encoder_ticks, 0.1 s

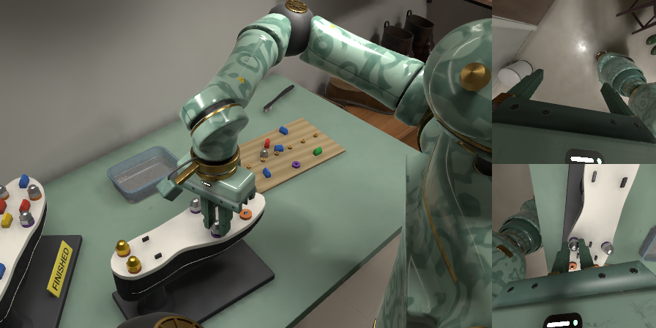R joints 113 23 -93 109 -113 107 -20, 433 -53 189, 0 0 -100, 95 -32 0, 18. L joints 126 13 70 109 23 116 14, 202 580 301, 0 0 -100, 0 -100 0, 110. Torso joints 258. Base. Camera 273 466 787, 16 -74 -66, -97 -23 2
3338,2313,995,3286,767,3269,1815,18,3485,2192,2840,3290,2314,3368,2206,110,258,0,0,2048

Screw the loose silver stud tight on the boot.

3313,2314,1023,3287,734,3301,2129,0,3484,2192,2840,3290,2314,3368,2206,110,258,0,0,2048
